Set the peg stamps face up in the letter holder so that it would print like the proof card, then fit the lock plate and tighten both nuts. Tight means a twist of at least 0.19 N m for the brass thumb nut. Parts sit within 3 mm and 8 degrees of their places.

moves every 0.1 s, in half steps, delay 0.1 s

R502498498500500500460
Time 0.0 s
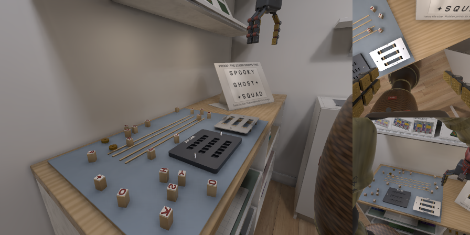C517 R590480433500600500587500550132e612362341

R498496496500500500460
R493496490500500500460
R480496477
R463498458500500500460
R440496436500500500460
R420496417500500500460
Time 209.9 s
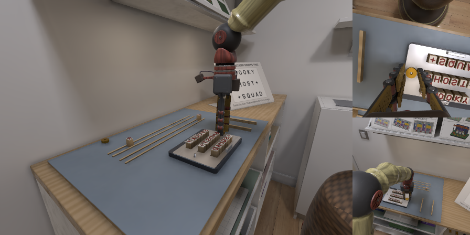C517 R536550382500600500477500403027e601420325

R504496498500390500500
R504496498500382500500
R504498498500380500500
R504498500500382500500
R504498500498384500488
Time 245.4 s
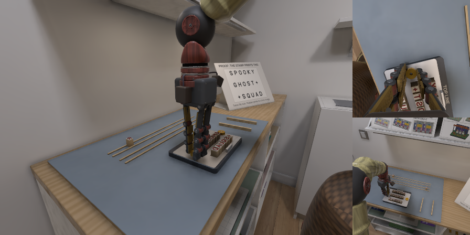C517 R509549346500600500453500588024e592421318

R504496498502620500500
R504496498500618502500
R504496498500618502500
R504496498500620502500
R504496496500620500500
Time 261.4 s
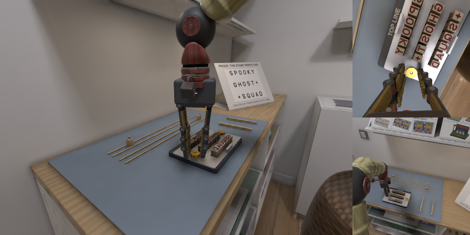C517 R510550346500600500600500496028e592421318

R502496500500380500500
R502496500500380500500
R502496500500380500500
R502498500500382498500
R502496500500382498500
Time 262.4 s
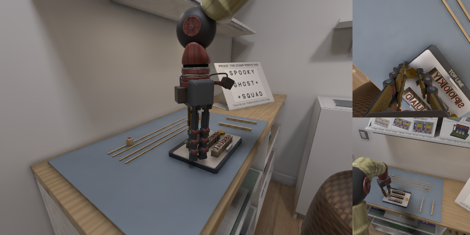C517 R509550346500600500455500589028e592421318

R502496498500384498487
R502498498500396498500
R502498498500416500500
R504498500500450500500
R502496502500480502500
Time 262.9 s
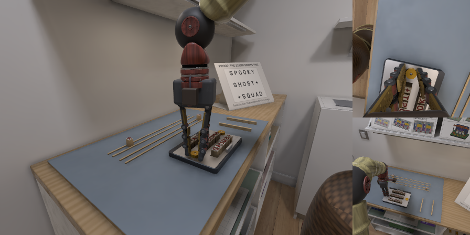C517 R509550346500600500404500529024e591421318

hold
hold
hold
hold
R502496500502532500500
R502496500502564502500
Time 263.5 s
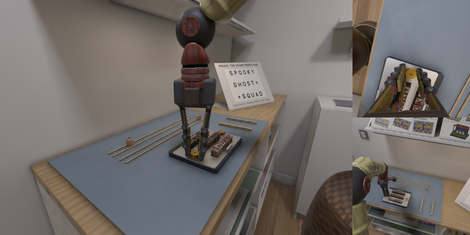C517 R509550346500600500409500541023e591421318

R502496502500594502500
R502496502500610502500
R502496500500618500500
R502496500502620500500
R504496500500620500500
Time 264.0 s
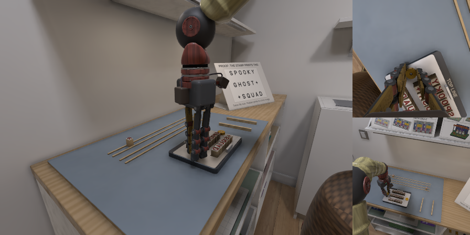C517 R509550346500600500472500596023e592421318

R504496500500620502500
R504496500500620502500
R504496498500618500500
R502496498500618500500
R502496498500620500500
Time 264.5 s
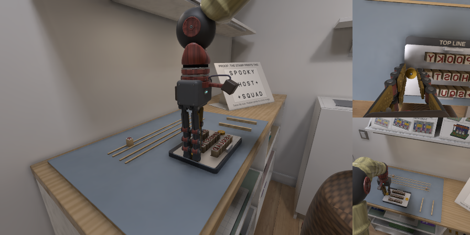C517 R510550346500600500576500566023e592421318

R502496498500620502500
R502496498500620502500
R502496496500618500500
R502496496500618500500
R500496496500620502500
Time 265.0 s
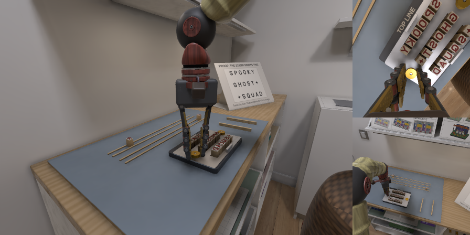C517 R510550346500600500598500478023e592421318

R500496496500618502510
R500496498500604502504
R500496498500578502500
R500496498500520502500
R500496498500458502500
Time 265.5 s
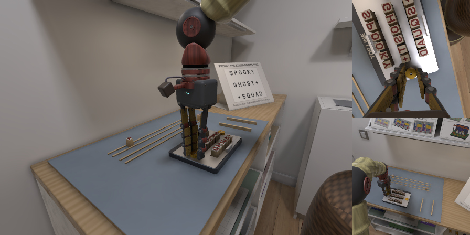C517 R510550346500600500559500419028e592421318

R502496500500412500500
R504496500500390500500
R504496500500382500500
R504498500500382500500
R502498500500382498500
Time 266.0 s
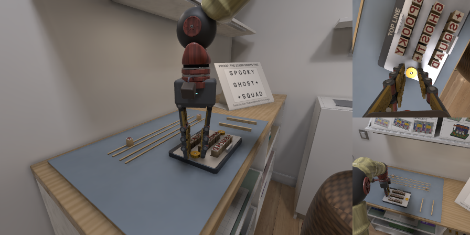C517 R510550346499600500600501506028e592421318

R502496500500380498500
R502496500500380500500
R502496500498382500500
R502498500500382500500
R502496500500380500500
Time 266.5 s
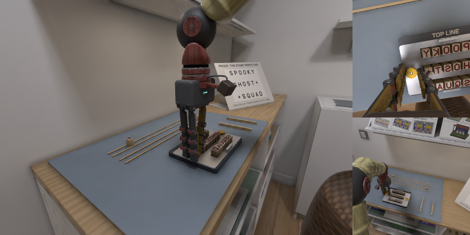C517 R509550346500600500555500584028e592421318

R502498500500380500500
R502496500500382498500
R502496500500382500500
R502496498500380500500
R504496498500380500500
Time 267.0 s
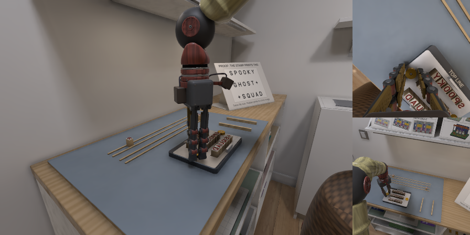C517 R509550346500600500455500589028e592421318

R502498498500384500484
R502498500500396500500
R502498500500416500500
R504496500500450500500
hold
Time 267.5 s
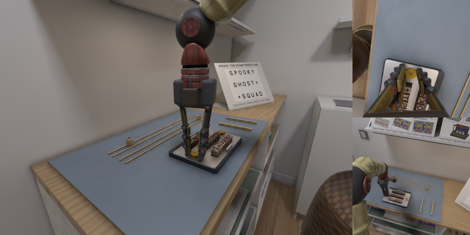C517 R510550346500600500405500531024e591421318

hold
hold
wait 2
R502496500500530500500
R502496500500564500500
R502496500502594502500
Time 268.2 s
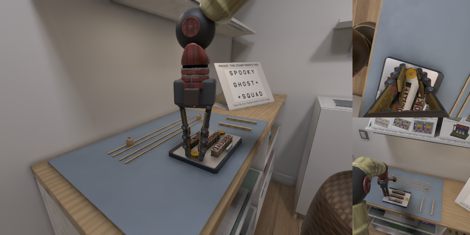C517 R509550346500600500412500548023e591421318

R502496500502608502500
R502496500500616502500
R502496500500618500500
R502496500500620500500
R502496500500620500500
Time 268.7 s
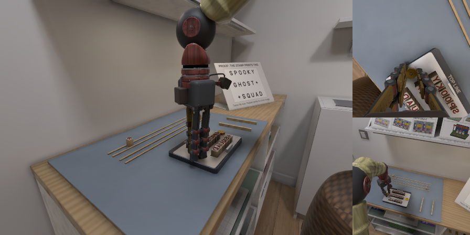C517 R509550346501600500492500600023e591421318

R502496498500620502500
R502496498500618502500
R502496498502618502500
R502496498502620502500
R502496498500620502500
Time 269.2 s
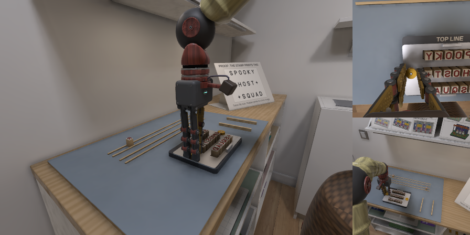C517 R510550346500600500576500566023e592421318

R502496498500618502500
R502496498500618502500
R502496498500620502500
R500496498500620502500
R500496498500616502510
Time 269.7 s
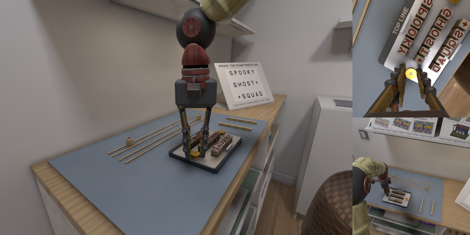C517 R510550346501600500591500458023e591421318

R500496498500604502504
R500496498500584502500
R500496500500540502500
R504496500500476500500
hold
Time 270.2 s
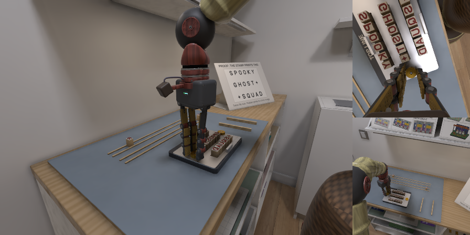C517 R509550346500600500556500417027e591421318

hold
hold
R502498500
hold
hold
R502496500500490502500
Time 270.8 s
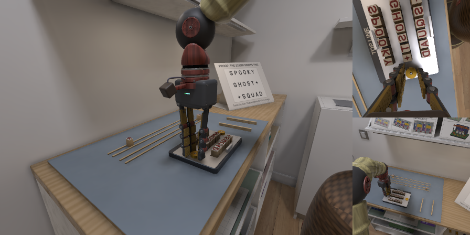C517 R510550346501600500567500426027e591421318

R502496500500466502500
R502496498500436500500
R502498498500406500500
R502498500500398500484
R504496500500412500500
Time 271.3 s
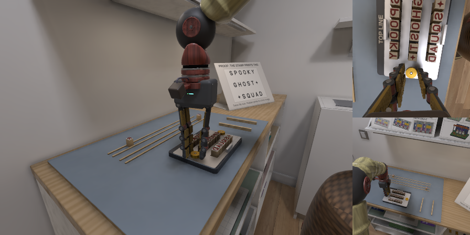C517 R509550346500600500595500467027e592421318

R504496500500440500500
R502496500500470500500
R502496500500490500500
hold
hold
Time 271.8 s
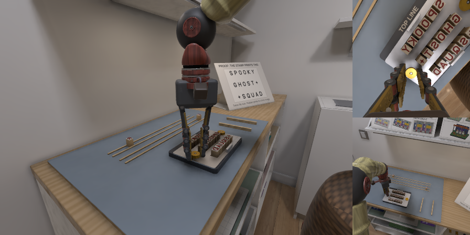C517 R510550346500600500600500503023e592421318

hold
hold
R502496500500542500500
R502496500500584500500
R502496500500604502500
R502498500500596502500
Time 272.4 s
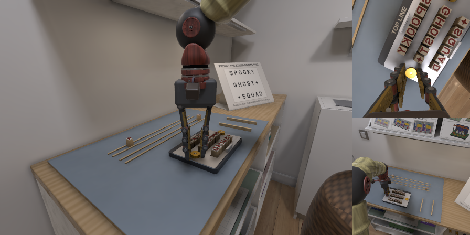C517 R510550346501600500595499468024e591421318

R502498500500568502500
R502498498500540500500
R502496500502522500500
R502496500500514500500
hold
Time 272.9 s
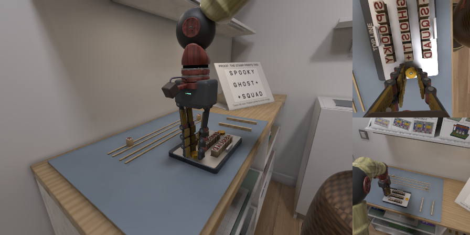C517 R510550346500600500572500430023e591421318

hold
R502496500502526500500
R502496500502546500500
R502496500500542502500
R502496500500526502500
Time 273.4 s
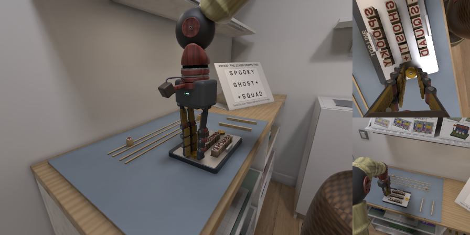C517 R510550346500600500554500416024e591421318

hold
hold
hold
R502496500500502500510
R502496500500502500505
hold
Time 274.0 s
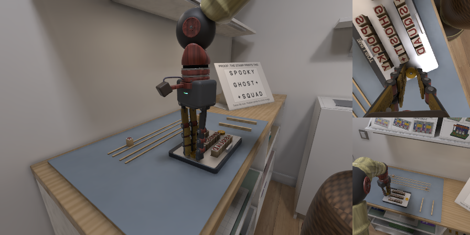C517 R510550346500600500550500413023e591421318

hold
hold
hold
hold
hold
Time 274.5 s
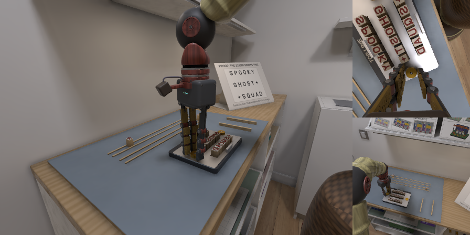C517 R510550346500600500549500413029e592421318

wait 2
R502498500500472500500
R502498500500442500500
R502498500500414500500
R504496498500400500500
R504496498500402500500
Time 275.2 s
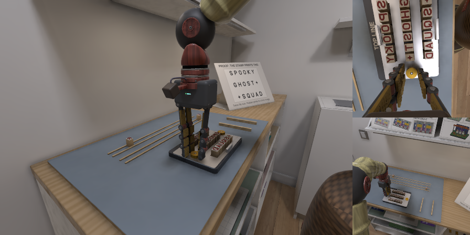C517 R510550346500600500591500458029e592421318

R504496500500418500500
R502496500500452500500
hold
hold
hold
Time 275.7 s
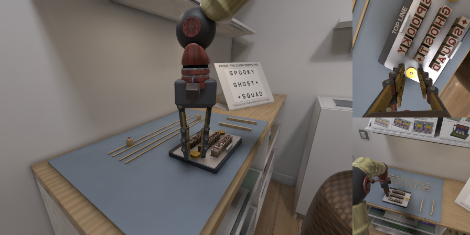C517 R510550346500600500599500486029e592421318

R502498500500500500483
hold
hold
R504496500
hold
hold
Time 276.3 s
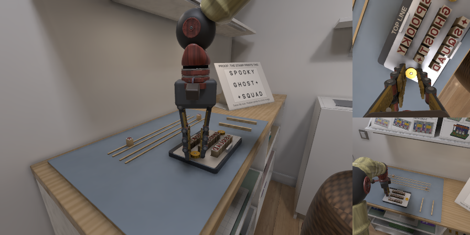C517 R510550346500600500599500486023e591421318

R502496500500522500500
R502496500500558502500
R502496500500590502500
R504496500500478500500
hold
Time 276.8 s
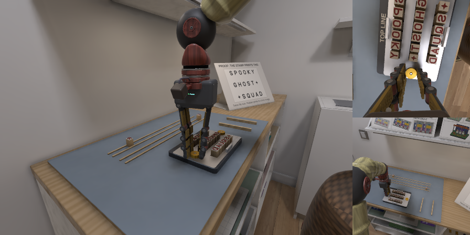C517 R510550346500600500591500458024e592421318

hold
hold
hold
R504498498500540500500
R504498498500576500500
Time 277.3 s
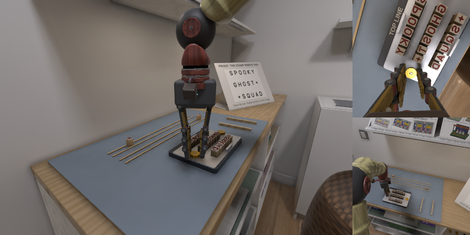C517 R510550346500600500593500464024e592421318

R504498500500586500500
R504496502500572500500
R504496500500546500500
R504496498500522500500
R504498500500508500500
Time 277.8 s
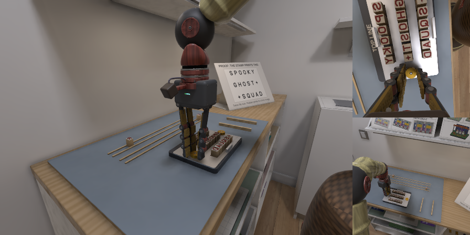C517 R510550346501600500570499429023e591421318

hold
hold
R504496500500502500510
R504496500500502500505
hold
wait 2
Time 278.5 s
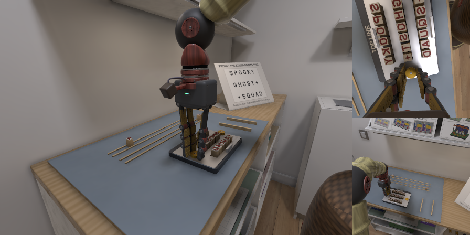C517 R510550346501600500569499428031e591421318

R502498500
hold
hold
hold
hold
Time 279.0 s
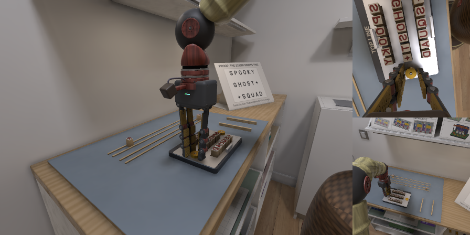C517 R510550346501600500569499428028e591421318

R502482500
R504462500500500502540
R506426504500500502540
R513400511500500500540
R520392525500500500540
R528408534500500498540
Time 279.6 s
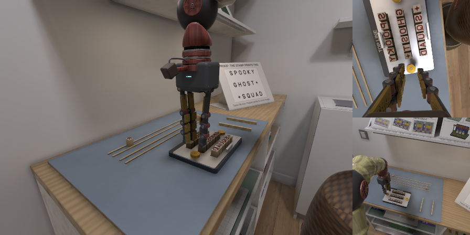C517 R512533348500600500569500428036e601417316

R530442536
R524472530
R517492519
R509496507500500500500
hold
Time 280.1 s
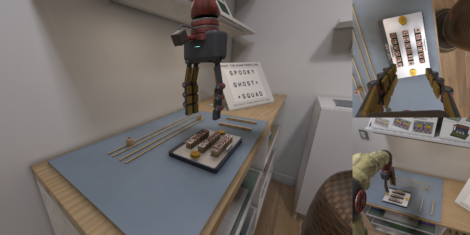C517 R516525355500600500569499428070e605416315

hold
hold
hold
hold
hold
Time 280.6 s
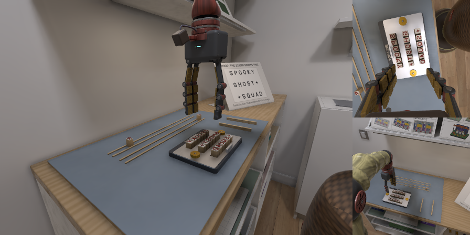C517 R516525355500600500569500428070e605416315

hold
hold
hold
hold
hold
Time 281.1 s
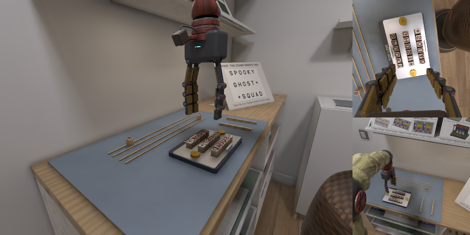C517 R516525355500600500569500428070e605416315

done
